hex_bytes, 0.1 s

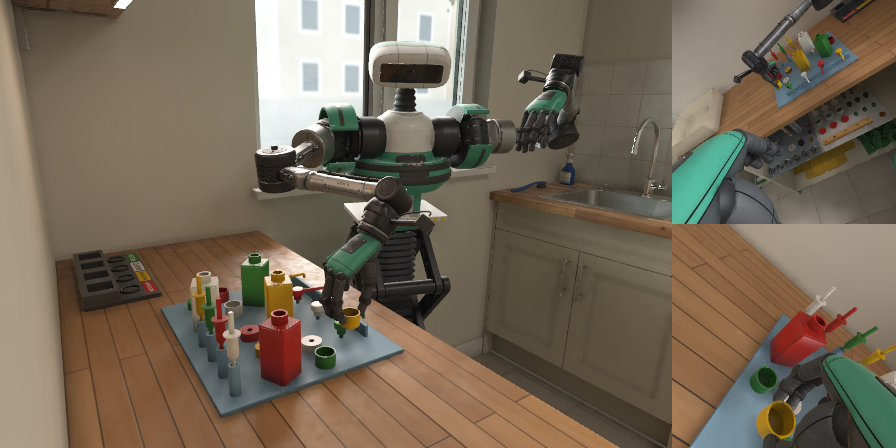R 27 359 736, 0 100 0, -83 0 -56, 30, tips 15 25 124, 24 70 125, 7 70 125, -10 40 63, -21 39 57. L 492 101 1143, 0 100 0, 75 0 66, 96, tips 15 12 123, 21 -106 124, 4 -106 125, -13 -107 122, -28 -104 102. Base. Camera 438, 0 26 97, 100 0 0

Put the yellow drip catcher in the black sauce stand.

7488B37677E07FD882D948008008008008008008008008008008008008067F37F6800800800800800800000800800800800800800800800800800800800800800800800800800
